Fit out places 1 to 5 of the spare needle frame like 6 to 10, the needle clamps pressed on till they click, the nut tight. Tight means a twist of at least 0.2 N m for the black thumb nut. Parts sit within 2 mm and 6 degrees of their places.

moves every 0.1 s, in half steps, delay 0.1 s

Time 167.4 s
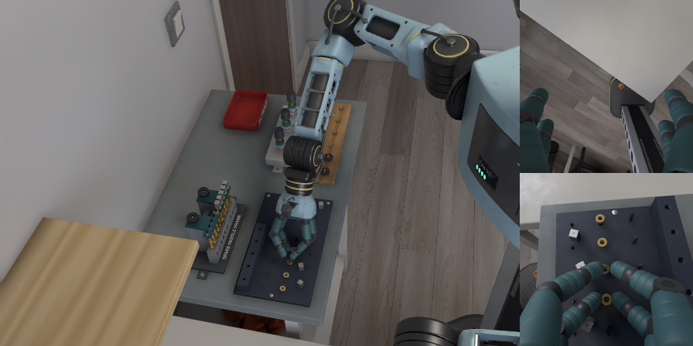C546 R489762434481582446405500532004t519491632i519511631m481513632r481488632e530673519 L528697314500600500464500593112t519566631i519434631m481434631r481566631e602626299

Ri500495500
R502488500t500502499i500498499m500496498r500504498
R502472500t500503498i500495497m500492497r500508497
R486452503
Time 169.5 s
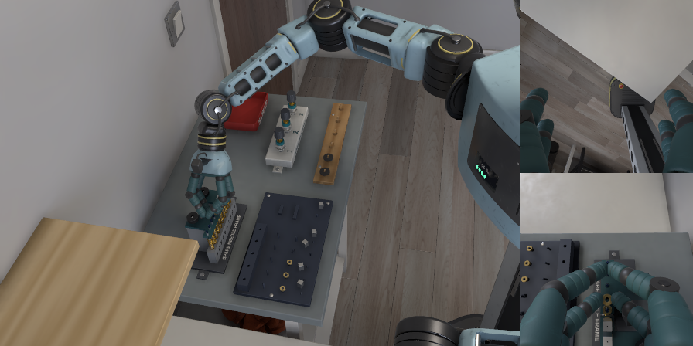C546 R447734444486582445403500524000t519495631i519508631m481512631r481489631e520668510 L528697314500600500464500593112t519566631i519434631m481434631r481566631e602626299

R504516499
R504522499
R504522499
R504516499
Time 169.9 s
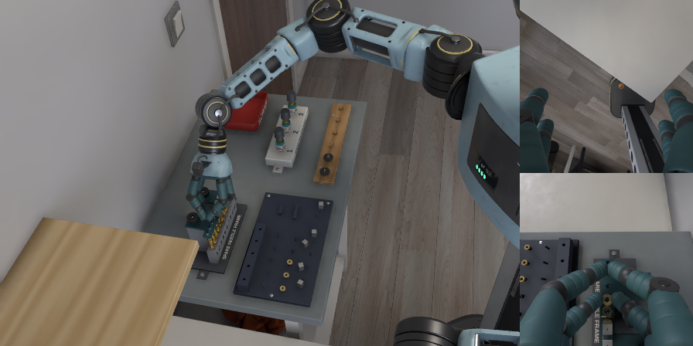C546 R447737444486582445403500524000t519495631i519508631m481512631r481489631e520669510 L528697314500600500464500593112t519566631i519434631m481434631r481566631e602626299

hold
hold
hold
hold
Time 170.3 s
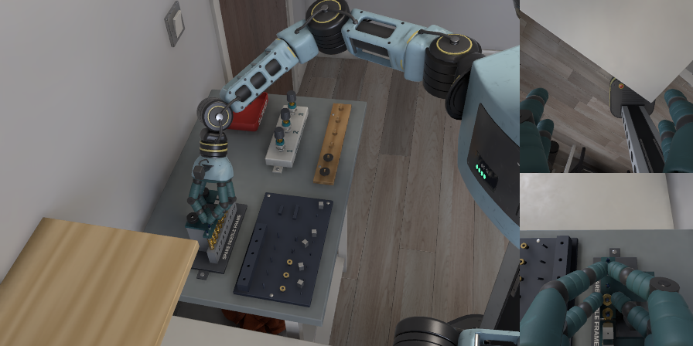C546 R447739444486582445403500524000t519495631i519508631m481512631r481489631e519670509 L528697314500600500464500593112t519566631i519434631m481434631r481566631e602626299

hold
Rt500500499i500498499m500494498r500505498
R502498500t500495500i500503500m500498499r500501499
Rt500489500i500508500m500503499r500496499
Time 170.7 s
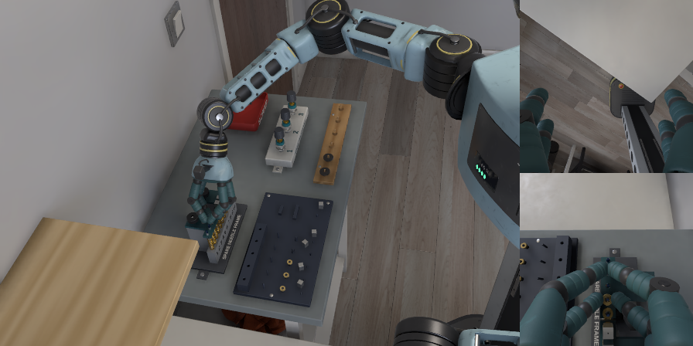C546 R447739444486582445403500524000t519495631i519508631m481512631r481489631e519670509 L528697314500600500464500593112t519566631i519434631m481434631r481566631e602626299

R502494500t500489501i500509501m500504500r500494500
R502482500m500504500r500494500
R508466498500498500500t500497500r500497500
R530458488500492500500i500501500m500501500r500499500
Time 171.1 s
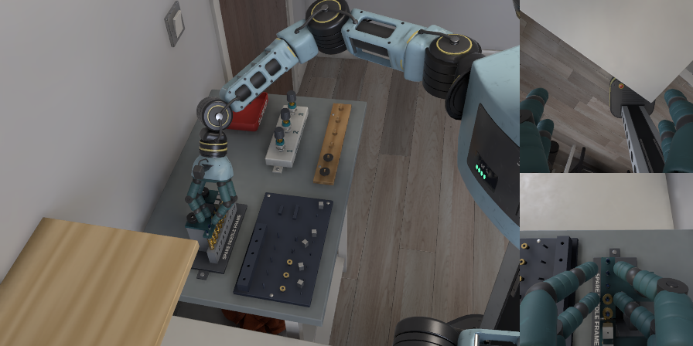C546 R447738444486582445403500524016t519483631i519516631m481516631r481484631e519669510 L528697314500600500464500593112t519566631i519434631m481434631r481566631e602626299

R556464475500482500500
R582496463500472500500
R597532456500464500500
R605560455500460500500
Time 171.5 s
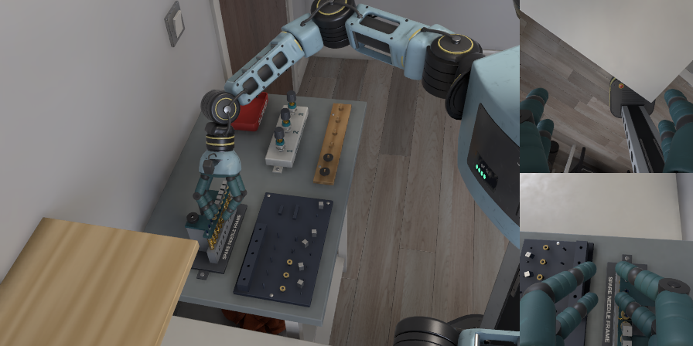C546 R456733440491582444401499515018t519483631i519517631m481517631r481483631e522668513 L528697314500600500464500593112t519566631i519434631m481434631r481566631e602626299

R607572452500460498500
R605576455500460498500
R603576455498462498500e487516486
R590576462498466500500e479516478
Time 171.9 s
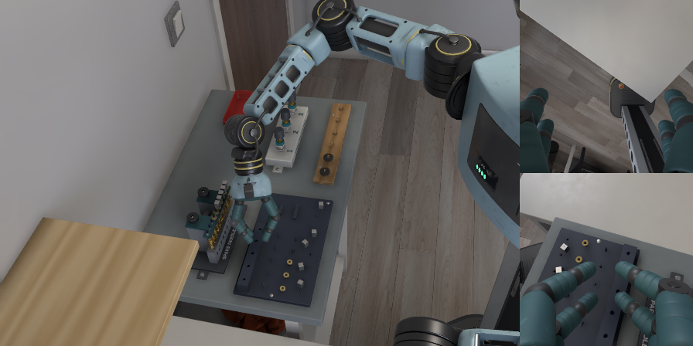C546 R475745432505582444400500491018t519483631i519517631m481517631r481483631e523671513 L528697314500600500464500593112t519566631i519434631m481434631r481566631e602626299

R573574469500472500500
R544562483
R521546494500492500500
R506526499
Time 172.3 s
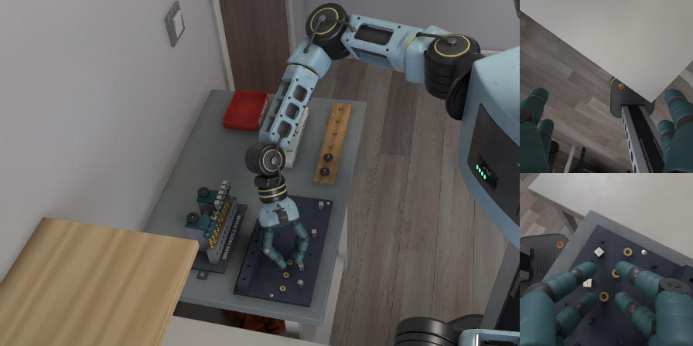C546 R488758426515582445404500473018t519483631i519517631m481517631r481483631e519674509 L528697314500600500464500593112t519566631i519434631m481434631r481566631e602626299

hold
hold
R502498502
hold
Rt500505500i500494500m500495500r500505500
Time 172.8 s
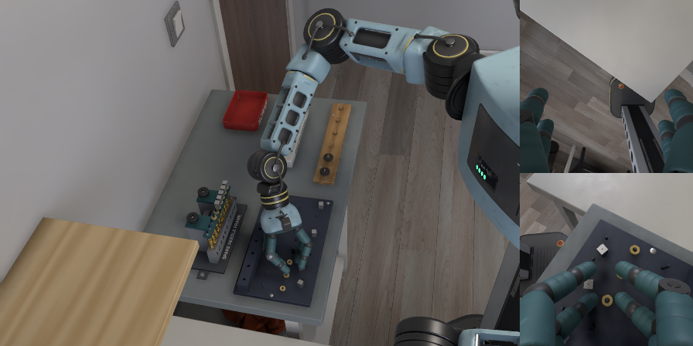C546 R489762426516582445404500472018t519483631i519517631m481517631r481483631e519675508 L528697314500600500464500593112t519566631i519434631m481434631r481566631e602626299

hold
Rt500505500m500495500r500505500
Rt500505500i500494500m500495500r500505500
Rt500505500i500494500m500499500r500505500
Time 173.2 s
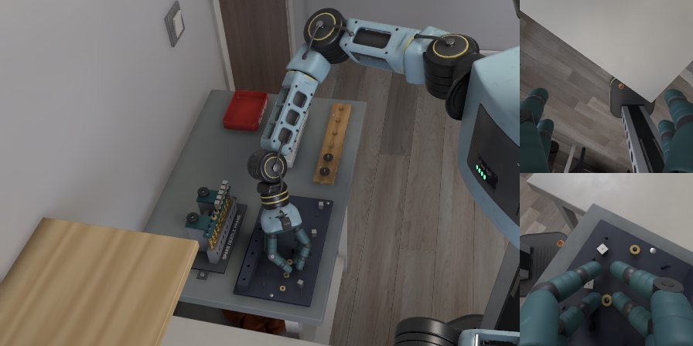C546 R489762426516582445404500472007t519488631i519511631m481513632r481487631e519675508 L528697314500600500464500593112t519566631i519434631m481434631r481566631e602626299

Rt500505500i500494500r500499500
Rt500505500r500499500
Rt500502499i500496498m500493498r500506498
R502496500t500504497i500492495m500488495r500511495
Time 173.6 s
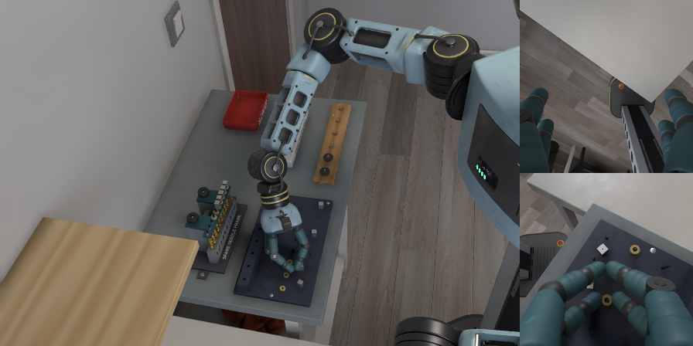C546 R489762426516582445404500472000t519493632i519507632m481513632r481487632e519675508 L528697314500600500464500593112t519566631i519434631m481434631r481566631e602626299

R502484500t500501498i500495497m500493497r500507497
R498466502500502500500r500506498
R481446508500508500500
R462432514500516500500m500493498
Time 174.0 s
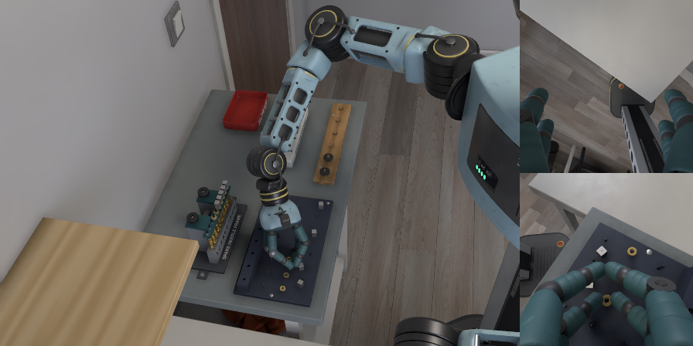C546 R488758426515582445404500473000t519492630i519505630m481512631r481489631e519675509 L528697314500600500464500593112t519566631i519434631m481434631r481566631e602626299

R431426524500526500500
R409426532500534500500
R396424539500540500500
R392426540500540500500
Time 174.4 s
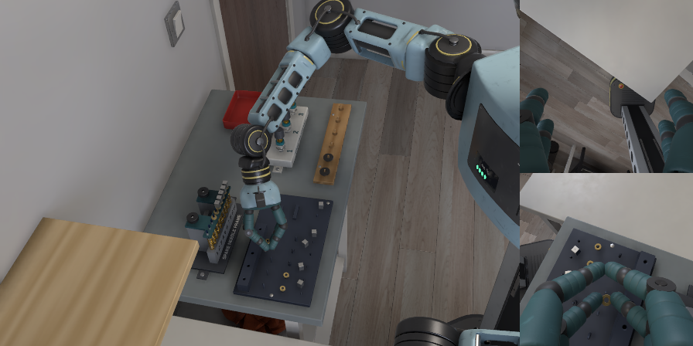C546 R475745431506582443401500489000t519492630i519505630m481512632r481488631e522671512 L528697314500600500464500593112t519566631i519434631m481434631r481566631e602626299

R392434540500540500500
R393450537500540500500
R407474533500536502500e477492478
R423496525500528502500e477492476
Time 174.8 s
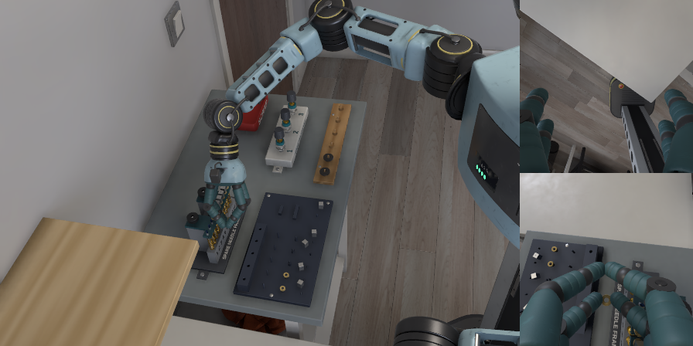C546 R455734438492582443401501514000t519492630i519505630m481512632r481488631e521669511 L528697314500600500464500593112t519566631i519434631m481434631r481566631e602626299

R454504515500516502500e484498481
R479504508
hold
hold
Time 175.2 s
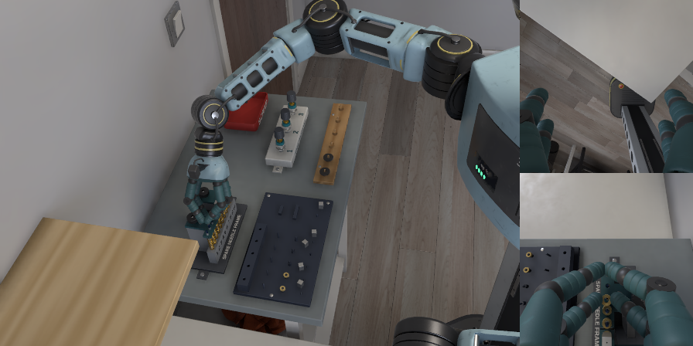C546 R446735440487582444403500524000t519492630i519505630m481512632r481488631e518668508 L528697314500600500464500593112t519566631i519434631m481434631r481566631e602626299

hold
hold
R502508498
R502516498
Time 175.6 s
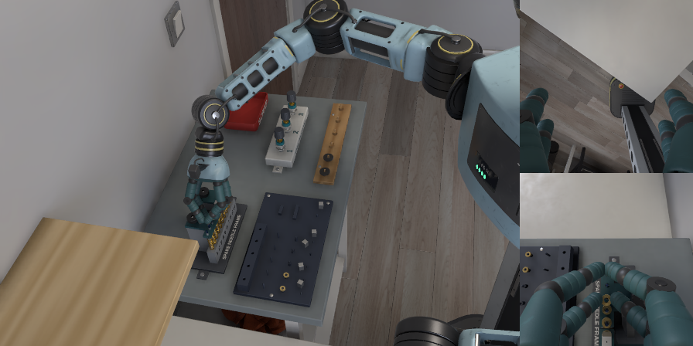C546 R446735440486582444403500524000t519492630i519505630m481512632r481488631e518668508 L528697314500600500464500593112t519566631i519434631m481434631r481566631e602626299

R502522498
R502522500
R504514499
hold
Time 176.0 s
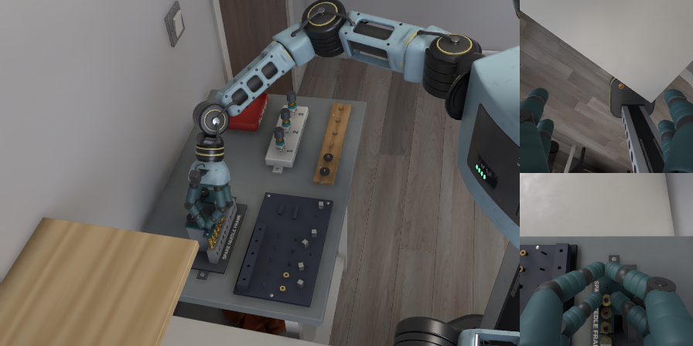C546 R446739440486582444403500524000t519492630i519505630m481512632r481488631e517669507 L528697314500600500464500593112t519566631i519434631m481434631r481566631e602626299

hold
hold
hold
hold
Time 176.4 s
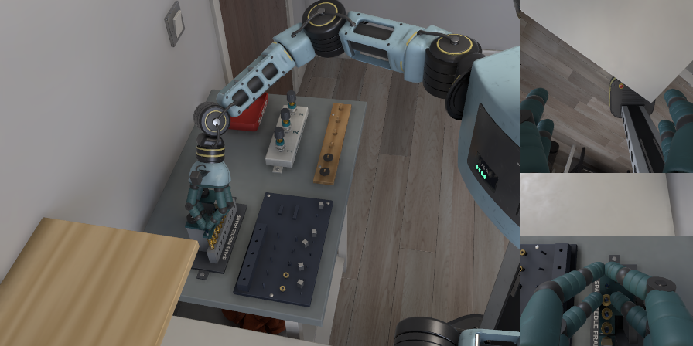C546 R446739440486582445403500524000t519492630i519505630m481512632r481488631e517670507 L528697314500600500464500593112t519566631i519434631m481434631r481566631e602626299

hold
Rt500501500i500498499m500494498r500506498
R502498500t500498501i500503500m500498499r500502499
Rt500493500i500509500m500503499r500497499
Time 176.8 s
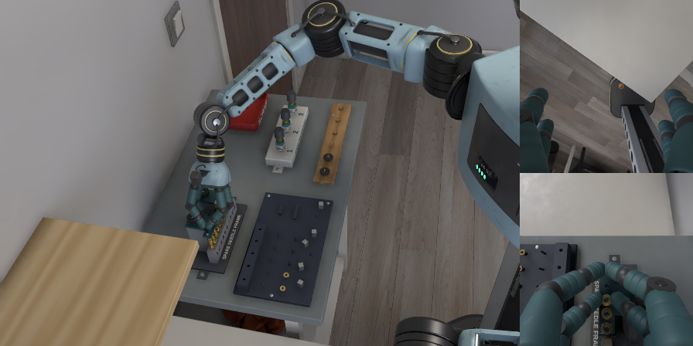C546 R446739440486582445403500524000t519492631i519506630m481512632r481488631e517670507 L528697314500600500464500593112t519566631i519434631m481434631r481566631e602626299

R502494500t500492501i500511501m500505500r500495500
R502482500m500505500r500495500
R507466496t500497500r500497500
R527458484i500502500m500501500
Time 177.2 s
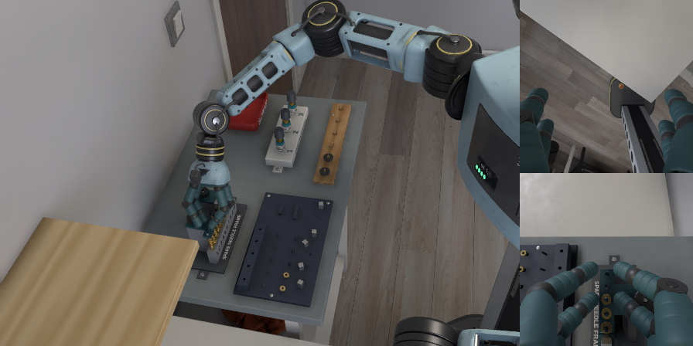C546 R446737440486582444403500524015t519484631i519516631m481516631r481484631e517669507 L528697314500600500464500593112t519566631i519434631m481434631r481566631e602626299

R553464471
R579496456
R595532446
R601558443
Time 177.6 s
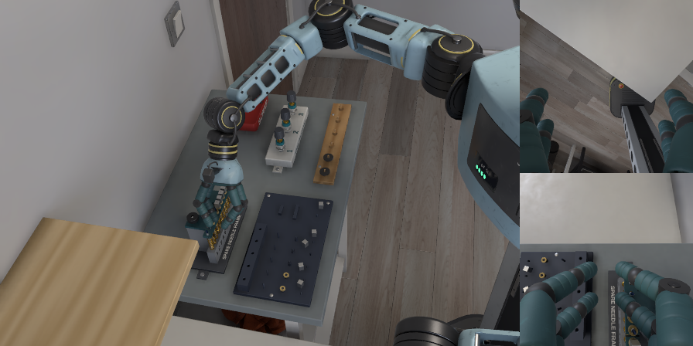C546 R456734434486582445403499524017t519484631i519517631m481517631r481483631e521667511 L528697314500600500464500593112t519566631i519434631m481434631r481566631e602626299

R601570441e498508498
R601574443
R599576444
R588576452
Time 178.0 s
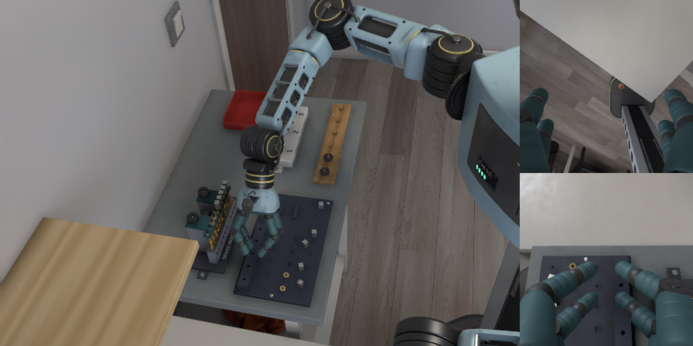C546 R474746424486582445403499524017t519484631i519517631m481517631r481483631e522669512 L528697314500600500464500593112t519566631i519434631m481434631r481566631e602626299

R572574461
R544562477
R522546489
R506526499
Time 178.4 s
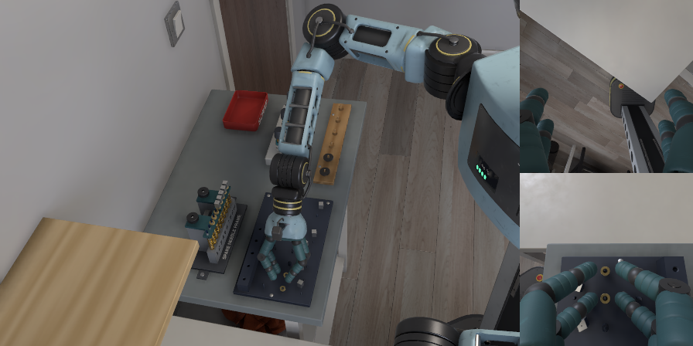C546 R485759418486582445403500524017t519484631i519517631m481517631r481483631e518673508 L528697314500600500464500593112t519566631i519434631m481434631r481566631e602626299

R502512502
hold
hold
hold
hold
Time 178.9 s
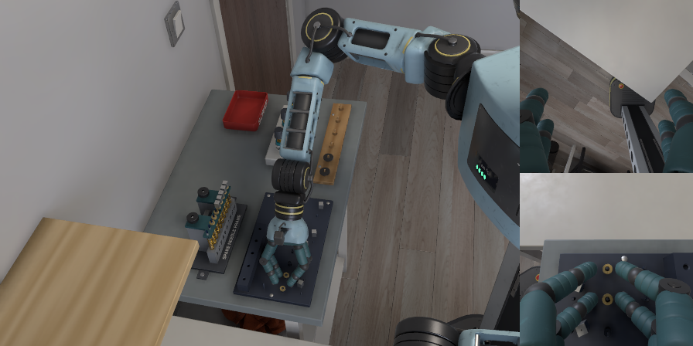C546 R485762418486582444403500524017t519484631i519517631m481517631r481483631e518674507 L528697314500600500464500593112t519566631i519434631m481434631r481566631e602626299

hold
R500498500
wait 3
Rt500505500i500495500m500494500r500505500
hold
Rt500505500i500495500m500494500r500505500
Rt500505500i500495500m500494500r500505500
